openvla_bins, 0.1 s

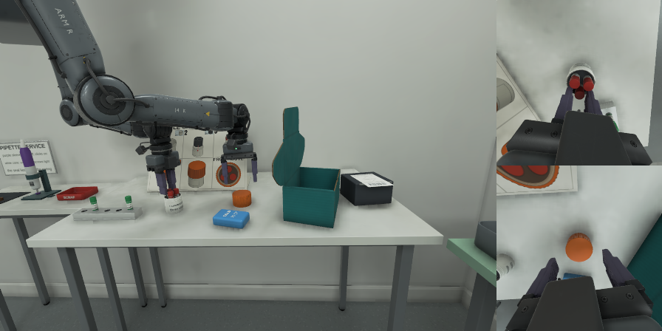R -26 44 782, 7 96 26, 100 -7 2, 86. L -269 79 778, 6 96 26, -53 25 -81, 25. Base. Camera 330, -6 -97 -25

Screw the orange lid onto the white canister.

128 128 128 128 128 128 233 128 124 127 128 128 128 69 128 128 128
